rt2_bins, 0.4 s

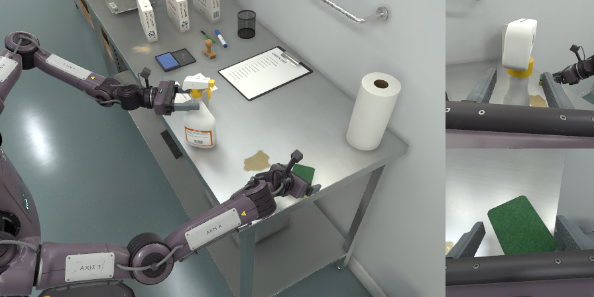R 847 -199 29, 75 24 -61, 31 -95 0, 103. L 662 109 195, 84 -54 0, -54 -84 0, 65. Camera 322 -734 957, 30 60 -74, 88 -48 -3

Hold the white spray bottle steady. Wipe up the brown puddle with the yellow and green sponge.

0 129 129 125 128 128 128 16 132 126 128 128 128 128 104
